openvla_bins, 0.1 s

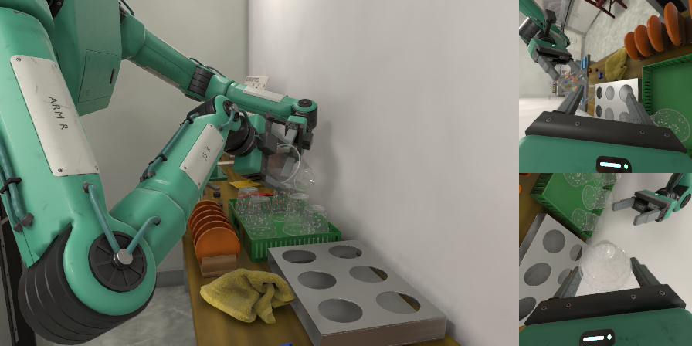R 44 -18 859, 59 33 74, 10 -93 34, 88. L 65 -29 1031, -30 65 -70, 1 74 68, 78. Base. Camera 452, 0 -97 -23

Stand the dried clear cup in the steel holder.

138 130 120 114 131 134 199 132 130 128 141 125 125 181 128 128 128
